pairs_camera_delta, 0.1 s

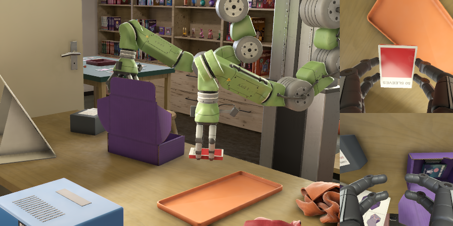R -182 -58 1700, -14 99 7, 82 15 -55, 30, tips 18 -23 130, 18 23 130, -18 23 131, -18 -23 130. L 106 112 1322, -2 97 22, -12 22 -97, 67, tips 18 43 147, 18 -40 146, -18 -40 146, -18 43 146. Base. Camera 1283, 2 -97 -24

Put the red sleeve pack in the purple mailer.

R: position x=+0 y=+0 z=+0 index index_x=+0 index_y=+0 index_z=+0 middle middle_x=+0 middle_y=+0 middle_z=+0 ring ring_x=+0 ring_y=-1 ring_z=+0 | L: position x=-4 y=-15 z=+47 rotation rx=+0.9 ry=-9.5 rz=-2.2 grip=-15 thumb thumb_x=+0 thumb_y=-9 thumb_z=-1 index index_x=+0 index_y=+17 index_z=-2 middle middle_x=+0 middle_y=+17 middle_z=-2 ring ring_x=+0 ring_y=-19 ring_z=-2 | base forward=+0 left=+0 turn_left=+0.0
